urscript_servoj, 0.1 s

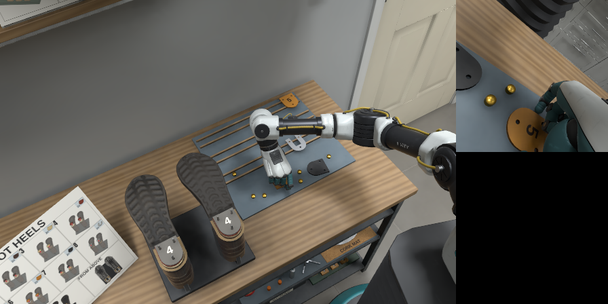R joints 11 55 76 88 -106 -112, 318 -495 791, 0 0 -100, -26 96 0, 36, tips 15 12 112, 15 81 113, 6 43 73, -10 40 64, -22 39 58. Torso joints 331. Base. Camera 532 211 1956, -4 -59 -81, -98 17 -7
servoj([0.1868, 0.9675, 1.3271, 1.5404, -1.8432, -1.9556])
rq_move(160)
set_thumb([0.015, 0.012, 0.112])
set_index([0.015, 0.081, 0.113])
set_middle([0.006, 0.043, 0.073])
set_ring([-0.010, 0.040, 0.064])
set_little([-0.022, 0.039, 0.058])
set_torso([0.331])
set_base([0.000, 0.000, 0.0000])

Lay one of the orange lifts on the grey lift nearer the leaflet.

servoj([0.1883, 0.9596, 1.3162, 1.5306, -1.8420, -1.9660])
rq_move(163)
set_thumb([0.015, 0.012, 0.113])
set_ring([-0.010, 0.040, 0.065])
set_little([-0.021, 0.039, 0.059])
set_base([0.000, 0.000, 0.0001])
